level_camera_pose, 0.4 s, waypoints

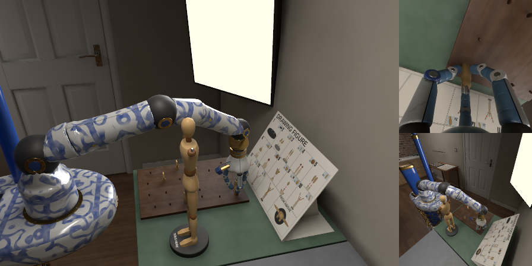R 127 779 959, 0 100 0, -11 0 99, 19, tips 0 -17 147, 16 9 147, -16 9 147. Base. Camera 828, -1 49 87, 100 2 0
R532695490500600500489500599019t500500500i500500500m500500500 B500500500

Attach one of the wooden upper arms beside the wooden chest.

R532696490500600499489501599015t500502500i498499500m503498500
